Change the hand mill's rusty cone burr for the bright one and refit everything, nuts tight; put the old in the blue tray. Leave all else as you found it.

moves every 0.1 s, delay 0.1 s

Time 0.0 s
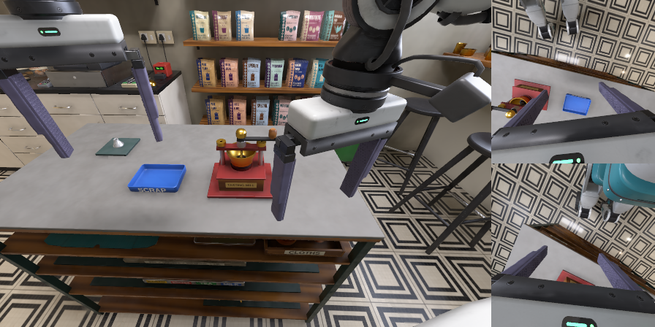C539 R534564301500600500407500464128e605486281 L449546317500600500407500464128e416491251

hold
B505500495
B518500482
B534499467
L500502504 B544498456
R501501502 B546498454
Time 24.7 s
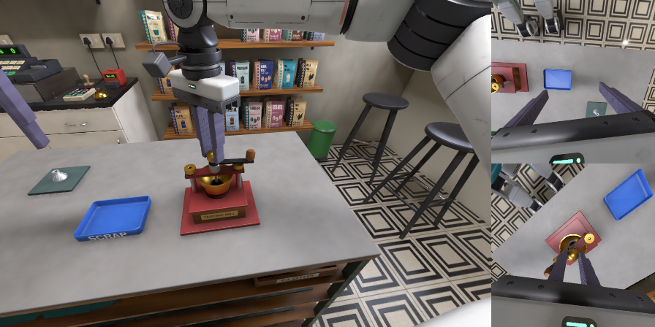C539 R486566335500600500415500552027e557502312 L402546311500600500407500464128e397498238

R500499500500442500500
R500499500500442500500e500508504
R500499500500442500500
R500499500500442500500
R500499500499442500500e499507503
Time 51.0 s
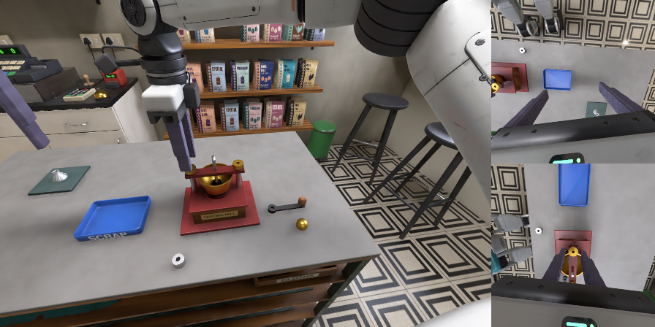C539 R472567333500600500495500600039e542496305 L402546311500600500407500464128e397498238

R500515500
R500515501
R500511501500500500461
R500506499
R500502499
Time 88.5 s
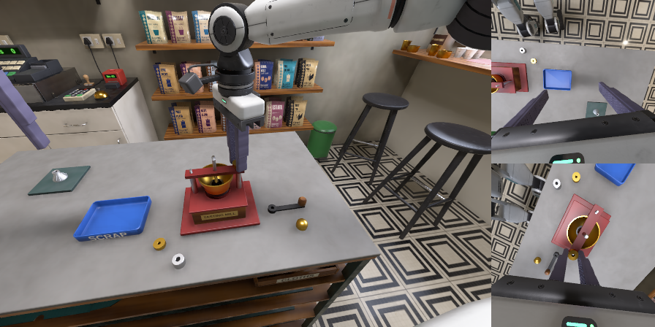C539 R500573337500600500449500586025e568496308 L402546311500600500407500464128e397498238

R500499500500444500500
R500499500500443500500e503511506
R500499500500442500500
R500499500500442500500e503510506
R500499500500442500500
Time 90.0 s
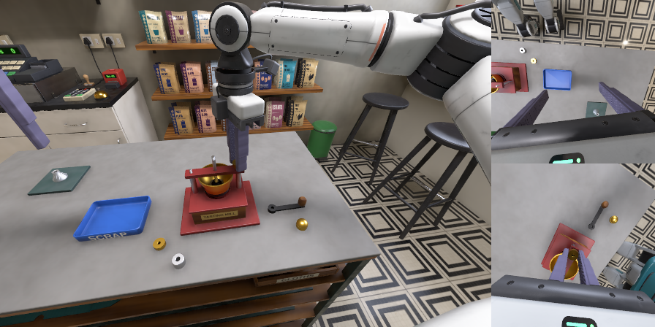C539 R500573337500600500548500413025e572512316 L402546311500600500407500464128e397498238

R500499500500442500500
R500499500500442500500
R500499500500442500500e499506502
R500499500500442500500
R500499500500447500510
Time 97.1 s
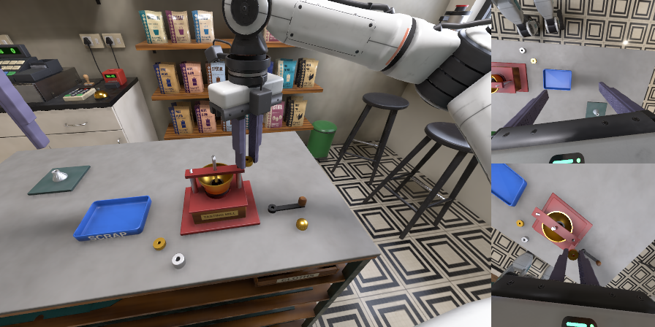C539 R507567331499600501578500562025e577516317 L402546311500600500407500464128e397498238

R536523465e540508489
R532533469
R525543475
R519550482
R512551488
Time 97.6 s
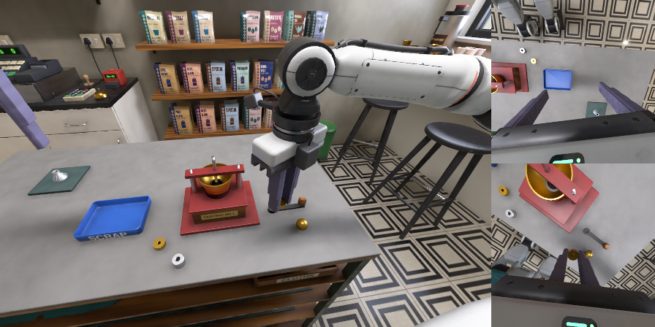C539 R524585314500600501578500562025e598523312 L401546311500600500407500464128e397498238

R506548493
R502538497e503512500
R501526499e502507500
R500516500
R500511500
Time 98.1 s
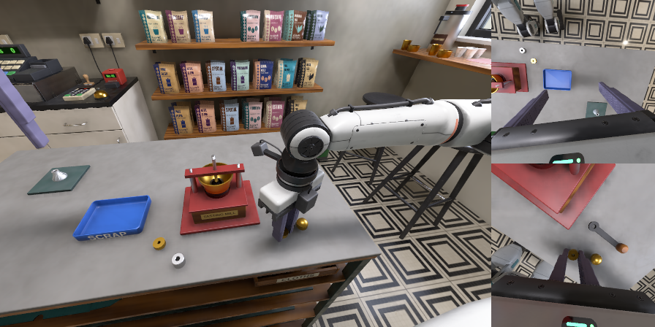C539 R527605312500600500578500562025e602532311 L402545311500600500407500464128e397498238

R500506500
hold
hold
R500500500500500500513
hold
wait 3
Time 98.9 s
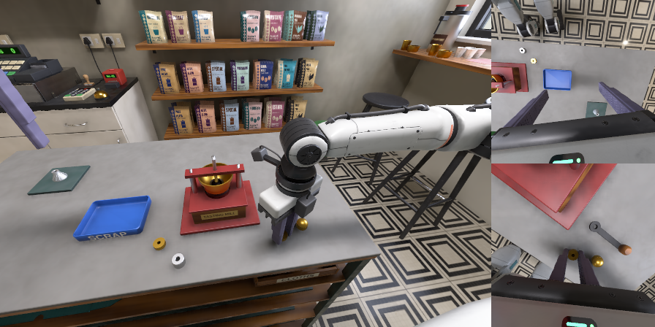C539 R527608312500600500578500562030e602534312 L401546311500600500407500464128e397498238

hold
R500495500500504500500
R500486500500513500500
R499472501500522500500
R497458502500528500500
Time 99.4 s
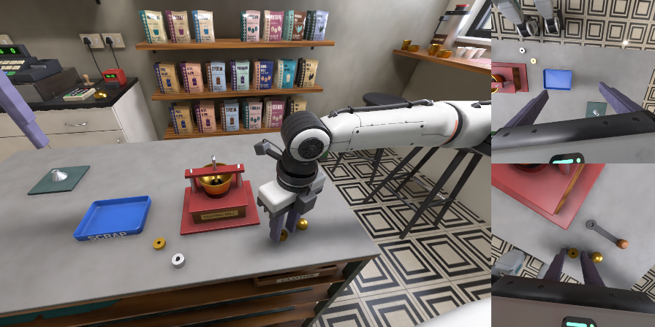C539 R527603312500600500586500551038e602533311 L401546311500600500407500464128e397498238

R493450504500533500500
R487448507500536499500e485471503
R480450512499539499500e477470505
R473454516499541500500e470471505
R467461520500542500500
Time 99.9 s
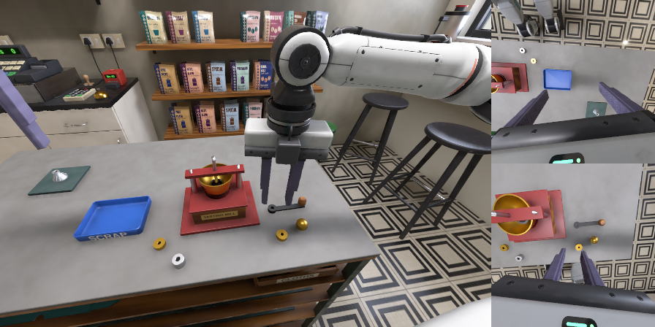C539 R519576316500600500599500485038e595520312 L402546311500600500407500464128e397498238

R461468523501542500500
R456476525501541500500
R455484527500540500500e451483502
R458490525500538500500e455487500
R466495521501535500500e462493499
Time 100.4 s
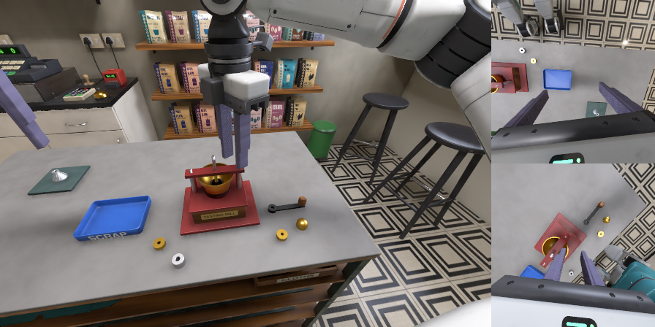C539 R496561329500600499559499419038e571508314 L402546311500600500407500464128e397498238

R476499515501530501500e474496498
R484501511501525501500e484497498
R491501506501517500500
R496501503501507500500
hold
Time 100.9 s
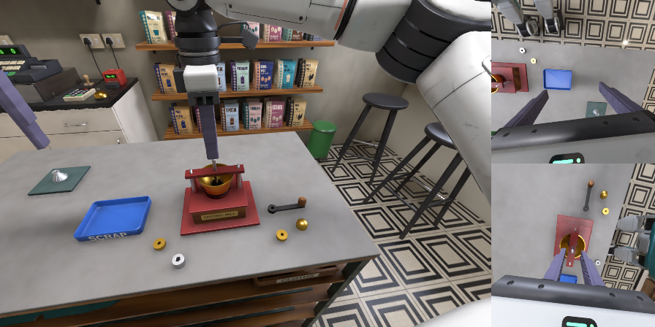C539 R486561335501600500517500401038e557505314 L402546311500600500407500464128e397498238

hold
hold
hold
R500510500
R501521500
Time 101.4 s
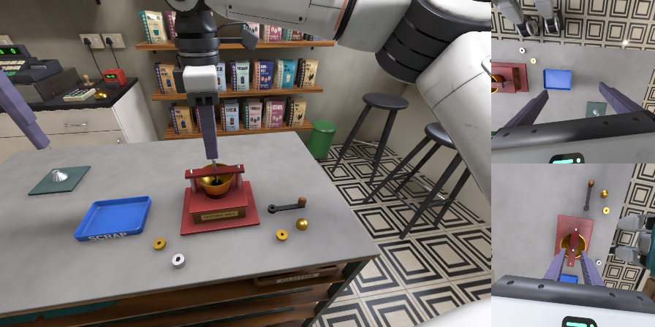C539 R486561335500600500517500402038e557505314 L402546311500600500407500464128e397498238

R501528500
R500529500
R500524500
R500515500500500500462e502504501
R500507500
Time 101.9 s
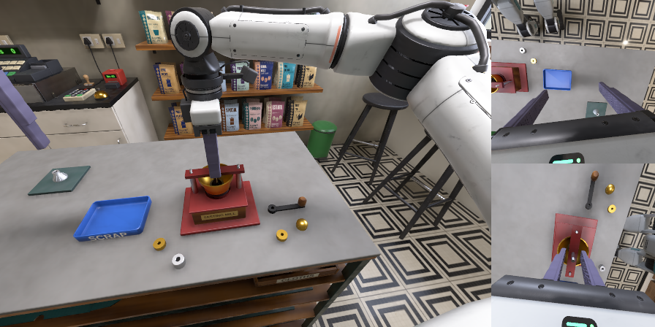C539 R486575335500600500517500402038e559512316 L401546311500600500407500464128e397498238

hold
hold
hold
hold
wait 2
R500490500
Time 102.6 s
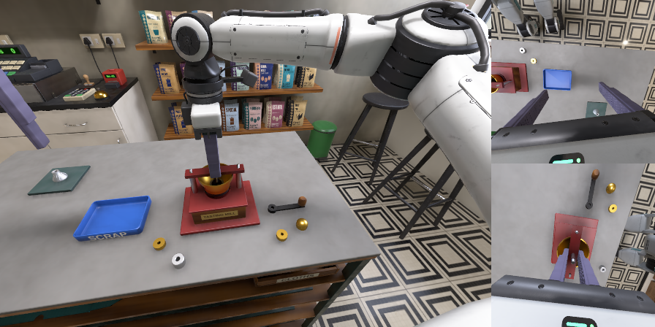C539 R486576335500600500517500402024e559511316 L402546311500600500407500464128e397498238

R500479500
R500467500
R500463499
R502471494e500485493
R504483487
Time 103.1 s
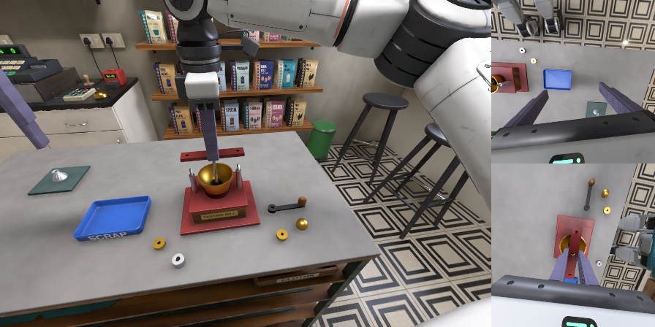C539 R486562335500600500517500402024e558507314 L402546311500600500407500464128e397498238

R509493474
R514499461
R517510455e525496498
R516521456e522499499
R513536463e516507502
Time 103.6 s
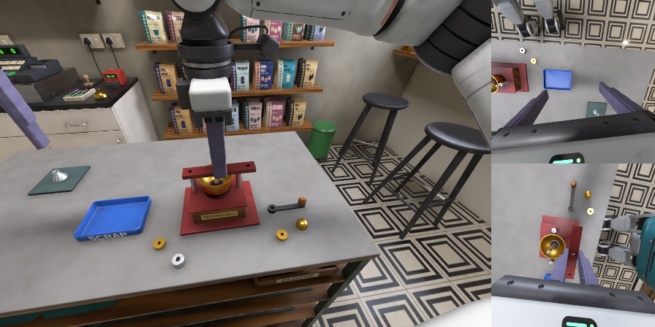C539 R493563316500600501517501402024e567503312 L402546311500600500407500464128e397498238

R510547472e510515506
R507553481e504519509
R504555487e500520509
R503554492e497522509
R501550495e496522509
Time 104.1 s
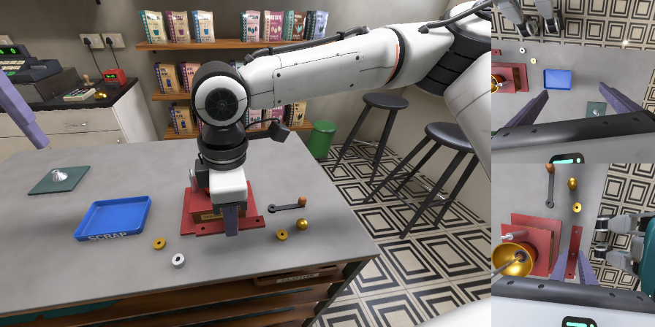C539 R497590304500600500517500402024e571510316 L401546311500600500407500464128e397498238

R500539498e495518507
R500527499e496511504
R500517500
R500511500
R500505500
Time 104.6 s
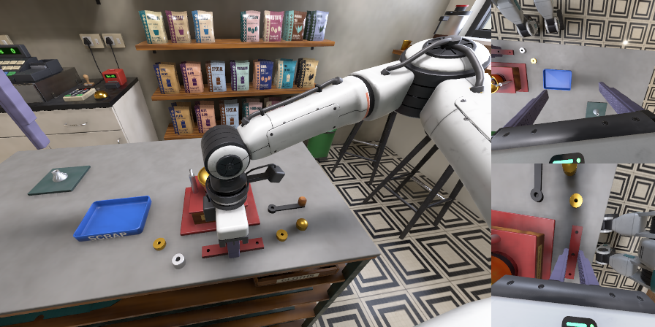C539 R498607304500600500517500402024e568519319 L402546311500600500407500464128e397498238

hold
hold
R500500500500500500514
hold
hold
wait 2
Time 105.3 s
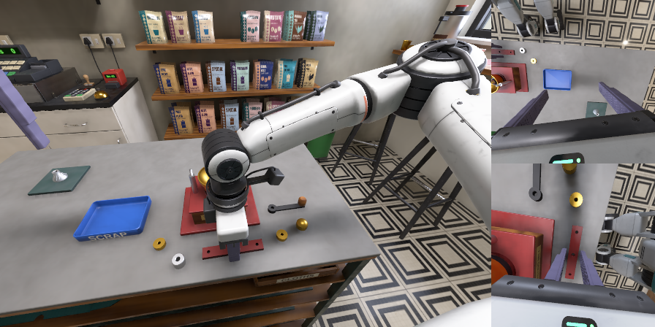C539 R498608304500600500517500402034e568520319 L401546311500600500407500464128e397498238

hold
R500494500
R500483500
R500468500
R500454500
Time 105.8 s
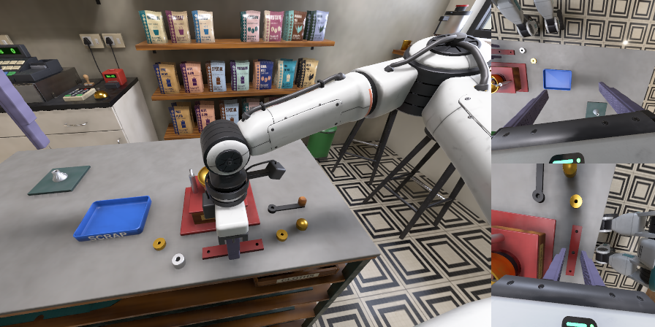C539 R498603303500600500517500402038e569518319 L402546311500600500407500464128e397498238

R499444502500500500540e507474490
R499440504500500500540e505473488
R496442512500500500540e501478490
R492447523500500500540e494483493
R487458535499500499537e486489496
